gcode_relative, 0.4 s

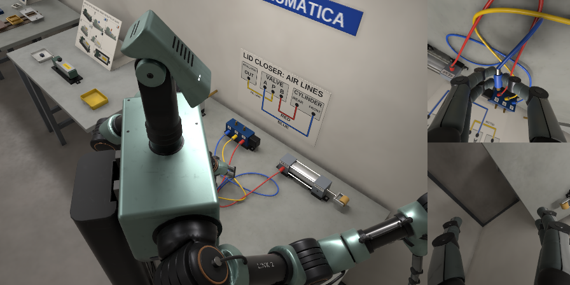R 621 -145 302, 0 0 -100, 0 100 0, 126, tips 0 -75 146, 12 74 147, -12 74 147. L 254 366 97, 47 33 -82, -84 44 -31, 8, tips 0 13 144, 12 -12 146, -12 -13 146. Base. Camera 76 -455 1173, 10 68 -73, 99 -16 -1

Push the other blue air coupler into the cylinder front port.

T1 G91 G1 X0.3 Y0.7 Z-0.1
T2 G91 G1 X0.3 Y0.6 Z-0.3 A0.0 B0.0 C0.0 S0.0
T2 M100 (thumb) 0.0 -2.1 -3.0
T2 M100 (index) 0.0 3.0 -2.0
T2 M100 (middle) 0.0 2.9 -1.9
M100 (base) 0.9 11.1 -5.4
